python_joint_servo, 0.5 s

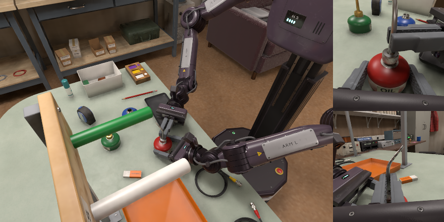R joints 41 41 -93 76 43 9 -117, 613 -102 84, 81 58 1, 58 -81 1, 6. L joints 46 11 -66 46 -27 22 -150, 619 -97 22, 32 -87 -37, -94 -34 0, 69. Torso joints 765. Camera 870 261 668, -41 -55 -73, -81 59 1
right.servo_j([0.708, 0.709, -1.622, 1.330, 0.743, 0.163, -2.035])
right.gripper.move(0.006)
left.servo_j([0.801, 0.192, -1.157, 0.800, -0.472, 0.381, -2.612])
left.gripper.move(0.069)
torso.move(0.765)

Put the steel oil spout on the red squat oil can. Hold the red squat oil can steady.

right.servo_j([0.552, 0.508, -1.518, 1.350, 1.034, -0.273, -2.315])
right.gripper.move(0.036)
left.servo_j([0.801, 0.190, -1.157, 0.801, -0.469, 0.376, -2.613])
left.gripper.move(0.059)
